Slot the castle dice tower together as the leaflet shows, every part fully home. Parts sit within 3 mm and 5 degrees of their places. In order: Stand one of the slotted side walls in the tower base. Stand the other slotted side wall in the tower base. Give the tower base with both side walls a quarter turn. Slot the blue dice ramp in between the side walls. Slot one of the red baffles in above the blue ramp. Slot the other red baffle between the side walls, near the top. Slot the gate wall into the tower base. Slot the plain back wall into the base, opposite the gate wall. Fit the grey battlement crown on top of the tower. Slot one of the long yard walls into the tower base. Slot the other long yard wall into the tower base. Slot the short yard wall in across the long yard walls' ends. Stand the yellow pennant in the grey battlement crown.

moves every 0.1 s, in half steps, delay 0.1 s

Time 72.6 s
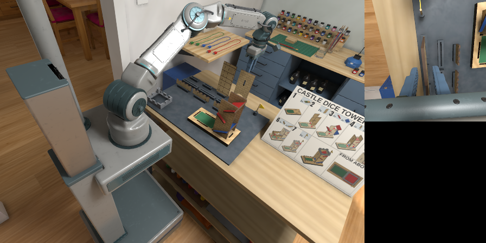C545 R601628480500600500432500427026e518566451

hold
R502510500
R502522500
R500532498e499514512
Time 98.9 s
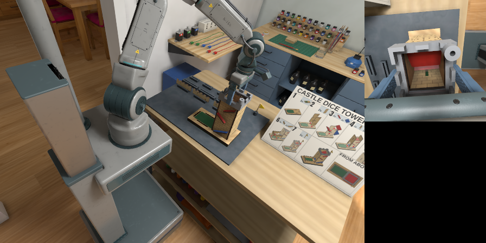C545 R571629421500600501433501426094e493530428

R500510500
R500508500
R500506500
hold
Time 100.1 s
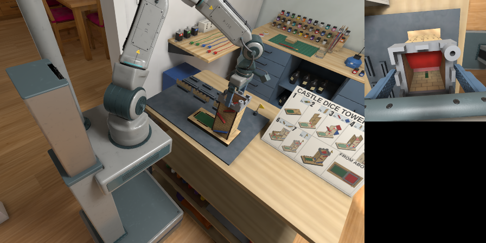C545 R571631421500600501433500426109e494531429

hold
R500496500
R500482500
R500464500
R500446500
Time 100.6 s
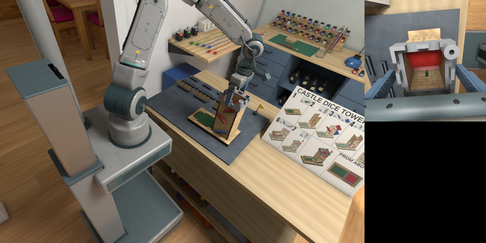C545 R571629421500600501433500426109e494530428

R500442502
R500454502
R495472511500500500460
R487488526500500500460
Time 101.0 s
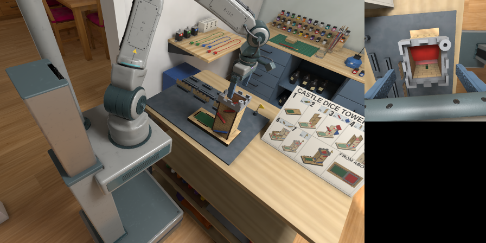C545 R571619422500600501433500426104e490527425

R479502546500500500460
R469512568500500500460
R463518584500500500460
R458524595500500500487e470512537
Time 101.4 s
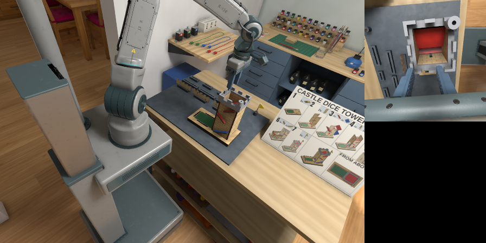C545 R566620432500600501433501426030e486527426

R456532599e473518545
R458542599e477524547
R460550597e481528548
R463558592
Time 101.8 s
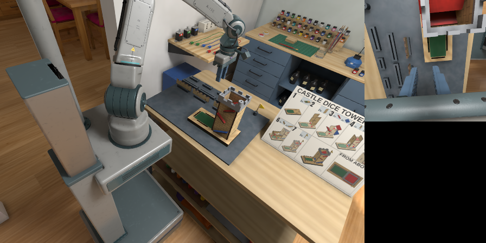C545 R557627452500600500433500426026e480530434

R467566588
R472576581500502500500
R475584573
R479590567
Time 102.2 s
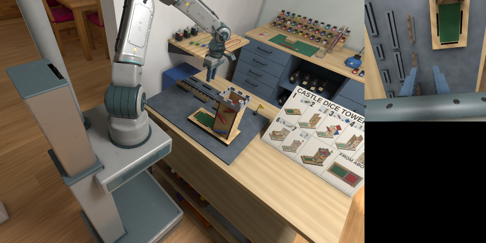C545 R551641470500600500432500426026e478538445

R478594563
R476592561
R472582563e495558549
R470566559502502500500
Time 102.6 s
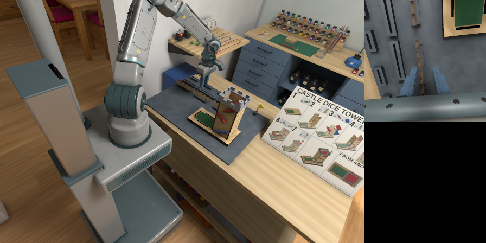C545 R546660483500600500432500426026e479549456

R471550551
R479534534
R488524519
R495512509
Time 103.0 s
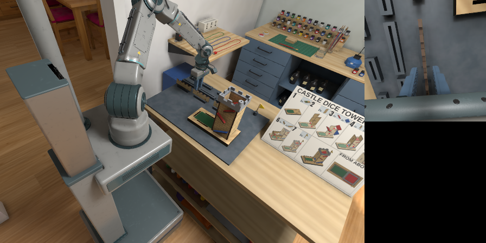C545 R541669492500600500432500427026e477557463

hold
hold
R500508500
R500518500
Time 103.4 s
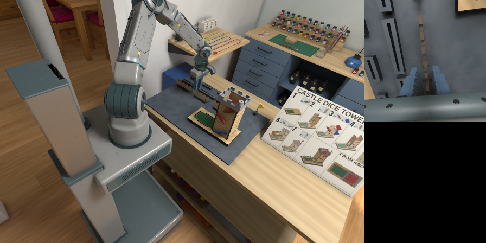C545 R541670493500600501432500427026e477558464

R500528498
R500528498
R500526498
R500520500
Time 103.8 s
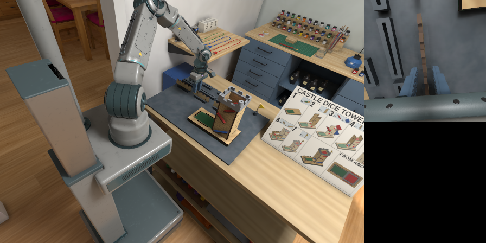C545 R540676493500600500432500427026e479561465

R500514500
R500508500
hold
hold
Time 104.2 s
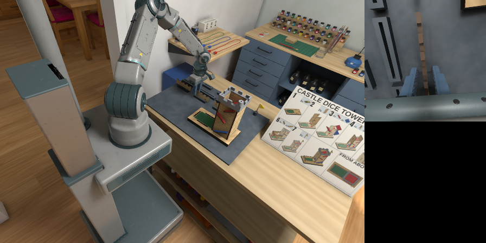C545 R540678493500600501432500427026e479562466

R500498500500498502474
hold
R500500500500500500500
hold
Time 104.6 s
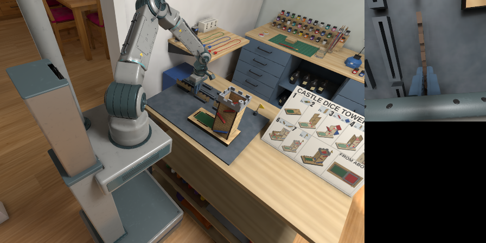C545 R540678493499600501432500427005e480562466

R500496500
R500482500
R500468498
R499466494
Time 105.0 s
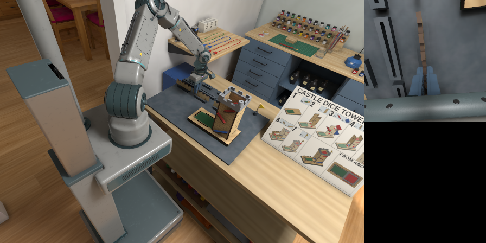C545 R540676493499600501432500427005e479562466

R499472486
R495478468
R490480447e490468481
R488478421
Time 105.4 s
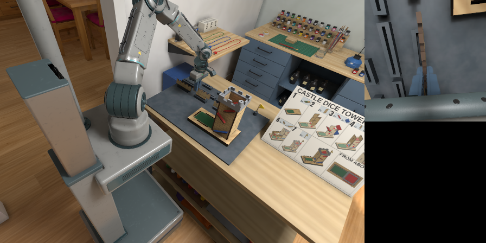C545 R540671488499600501432500427005e478557463

R486476401
R488478387
R494484382498498500500
R502502383
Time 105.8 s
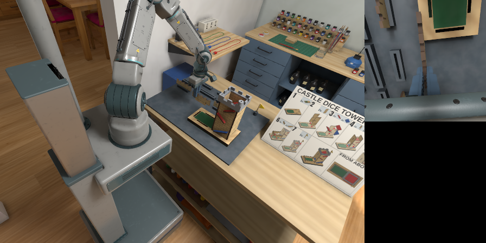C545 R537666468500600501432501427005e478546454

R506516387498498500500
R505522397
R501518413500498500500e539488472
R497514436
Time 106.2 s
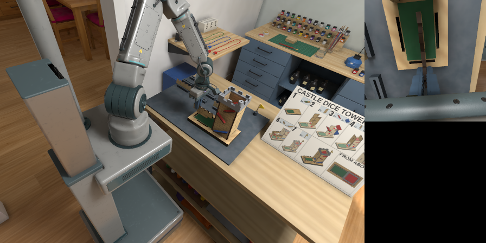C545 R538669446500600501433500426005e486540446

R496510458
R496506480
hold
R500500500
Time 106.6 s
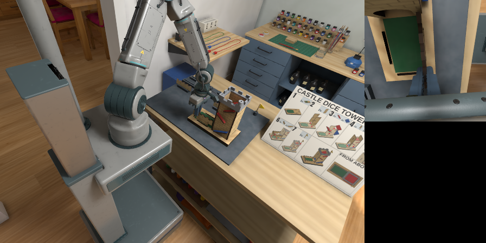C545 R537671439500600501433501425005e490539443

hold
hold
R502504498
R504508498
R506510495
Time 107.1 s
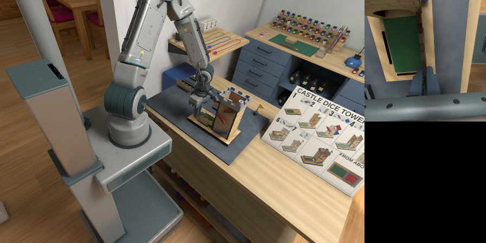C545 R538671439500600501433500425005e491539443

R504510498
R502510500
R500510500
R500510500
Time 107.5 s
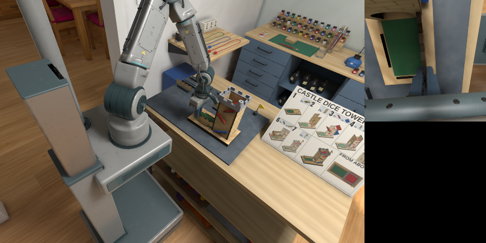C545 R538674438500600501433500425005e493540443

R500510500
R500510500
R502510500
R500510500
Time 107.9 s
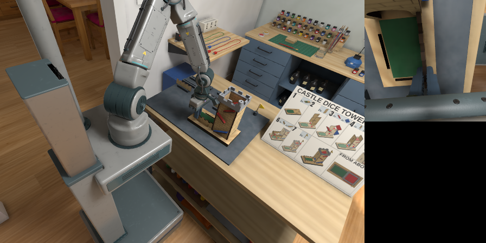C545 R538676438500600501433500425005e494541444

R500510500
R500510500
hold
hold
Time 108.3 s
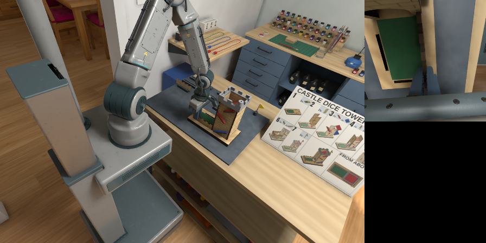C545 R538677438500600501433501425005e496542444

R500500500500500500500
hold
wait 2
R500500500500500500513
hold
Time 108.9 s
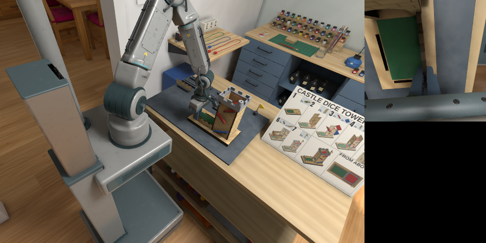C545 R538677438500600501433501425005e496542444

hold
hold
R500498500
R502486500
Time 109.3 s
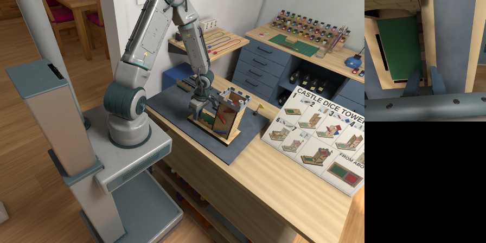C545 R538677438499600501433501425018e496542444

R502474500498500500508
R500466500
R496468504
R493474515
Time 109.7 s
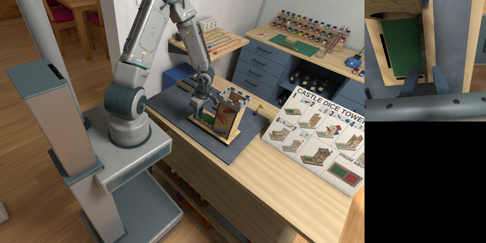C545 R538673438499600500433500425026e493540443

R487480531
R477482553
R467480572
R461480587
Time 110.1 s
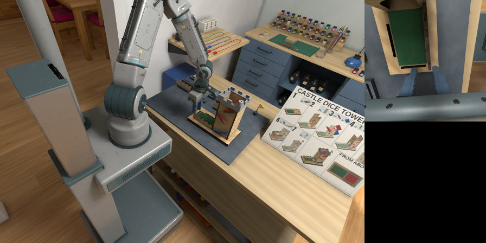C545 R536668444499600500433500425026e485538444

R458482599502502500500
R457488605
R459494605500502500500e439524534
R461502607
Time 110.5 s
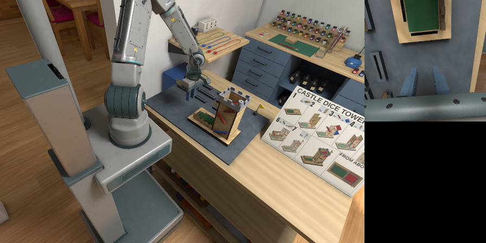C545 R527665463500600501433500426026e473539448

R463506608500502500500
R469510610
R475514609
R481516611
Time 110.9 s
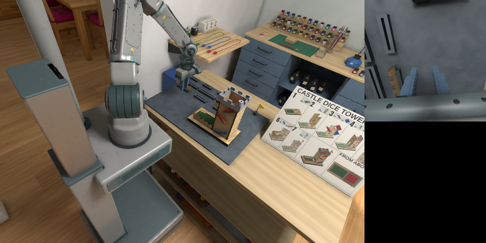C545 R520665485500600500432500427026e463547456

R485514608
R490512596
R492512581
R496512557e497540524
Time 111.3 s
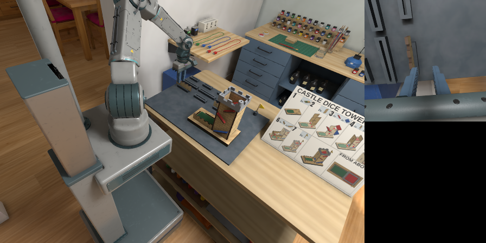C545 R516668507500600500432499427026e461557464

R498510536e498528516
R498506518
R501502506
hold
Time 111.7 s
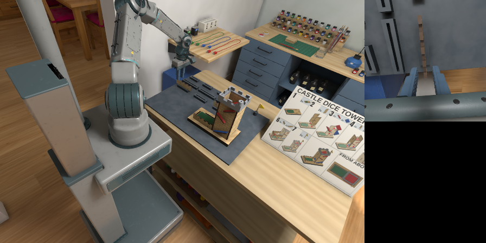C545 R516670516500600500432500427026e461563468

hold
R500508500
R500518500
R500528500
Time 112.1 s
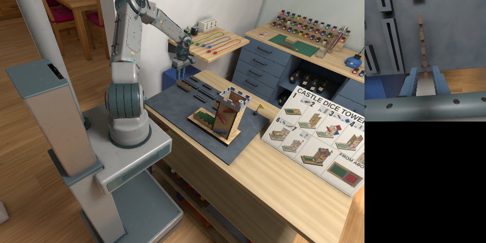C545 R516671516500600500432500427026e461564468

R500530500
R500526500
R500520498
R500512498
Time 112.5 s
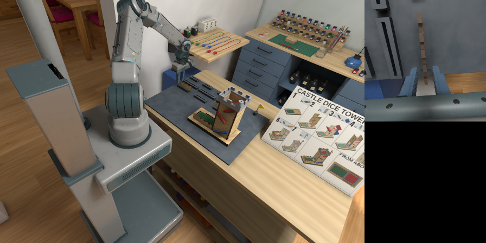C545 R516676516500600500432500427026e462567469

R502506500
R502502500
hold
R500500500500500500474
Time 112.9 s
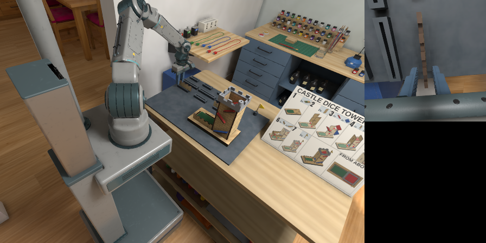C545 R516678516500600500432500427026e462568470

hold
R500500500
hold
R500498500
R500484500
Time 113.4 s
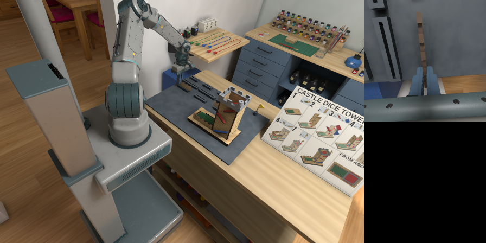C545 R516678516500600500432500427005e462568470

R500470498
R502466496
R503472494
R512476481
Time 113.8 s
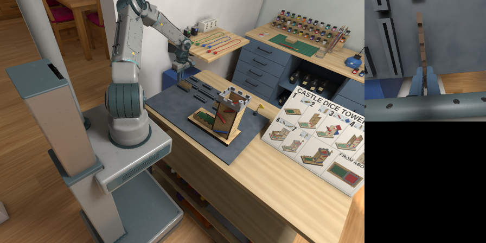C545 R516674515500600500432500427005e462565469

R522478463
R536476442
R547476427e520464478
R553478414
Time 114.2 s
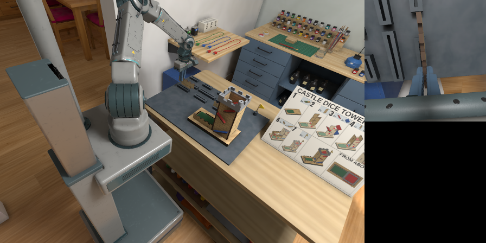C545 R520669509500600500432500427005e463559465

R555482408500498500500
R558490401
R558498399
R556506400498498500500
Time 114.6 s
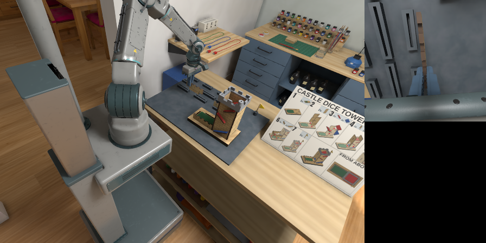C545 R531665490500600501433500426005e471551460

R552510400e550486481
R550514400e550490481
R548516402e554492478
R541514413e552492478
